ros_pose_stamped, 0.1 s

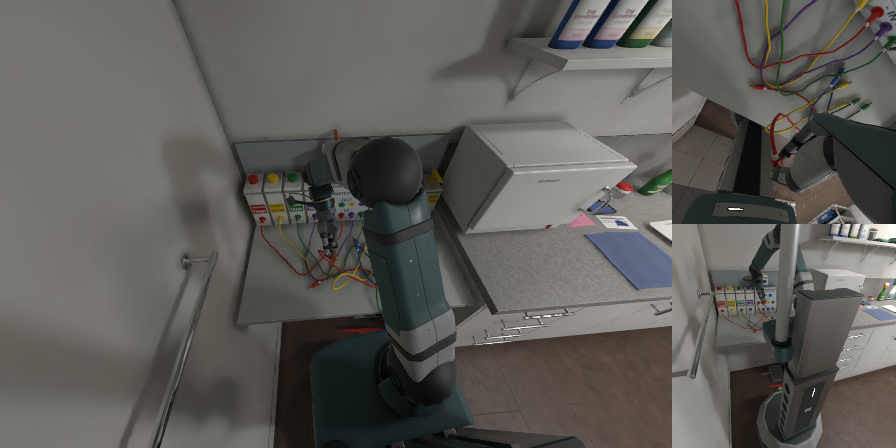R 383 118 1096, -94 9 -34, 29 -37 -88, 2, tips 14 34 124, 16 58 126, 7 45 62. Base. Head -10 49. Camera 17 160 1661, 64 -11 -76, -17 -99 0
pose: {position: {x: 0.3831, y: 0.1181, z: 1.0956}, orientation: {x: -0.693, y: -0.436, z: 0.454, w: 0.351}}
gripper: {position: 0.0024}
thumb: {thumb_x: 0.0142, thumb_y: 0.0344, thumb_z: 0.1239}
index: {index_x: 0.0157, index_y: 0.0584, index_z: 0.1258}
middle: {middle_x: 0.0069, middle_y: 0.0453, middle_z: 0.0623}
base: {forward: 0.0000, left: 0.0000, turn_left: 0.000}
head: {pan: -0.169, tilt: 0.861}

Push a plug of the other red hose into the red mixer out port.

pose: {position: {x: 0.4115, y: 0.1133, z: 1.0853}, orientation: {x: -0.628, y: -0.562, z: 0.419, w: 0.339}}
gripper: {position: 0.0000}
thumb: {thumb_x: 0.0184, thumb_y: 0.0644, thumb_z: 0.1109}
index: {index_x: 0.0223, index_y: 0.0274, index_z: 0.1100}
middle: {middle_x: 0.0069, middle_y: 0.0454, middle_z: 0.0622}
base: {forward: 0.0001, left: 0.0000, turn_left: 0.000}
head: {pan: -0.171, tilt: 0.861}
